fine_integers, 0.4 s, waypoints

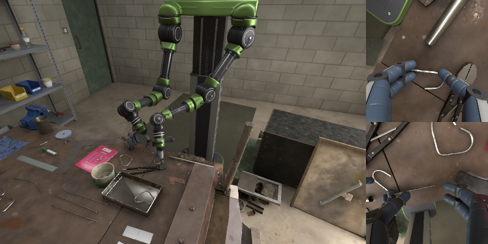R 569 -234 918, -1 -1 -100, -12 -99 1, 59, tips 0 -39 145, 12 37 146, -12 37 146. L 580 -107 858, -4 -2 -100, 85 52 -4, 38, tips 0 28 145, 12 -27 147, -12 -27 147. Camera 1288 271 1628, -79 -27 -55, -32 95 0
56878,-23397,91835,31295,-1908,-76,5876,0,-3854,14535,1152,3732,14633,-1152,3732,14633,58020,-10717,85799,-15267,-27202,587,3841,0,2820,14538,1152,-2744,14699,-1151,-2717,14701

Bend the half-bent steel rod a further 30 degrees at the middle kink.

55697,-21860,88374,31226,-2513,-29,5831,0,-3851,14512,1151,3799,14605,-1152,3799,14605,58004,-10728,85742,-15368,-27147,607,3854,0,2844,14550,1151,-2732,14705,-1152,-2715,14708
